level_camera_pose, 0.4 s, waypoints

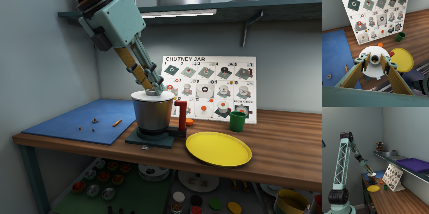R -26 88 498, 42 79 44, 73 0 -69, 41. Camera 266, 0 30 95, 100 -1 0
R493522375542579544573500431041

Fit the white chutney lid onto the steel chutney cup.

R494523375542579544573500431032
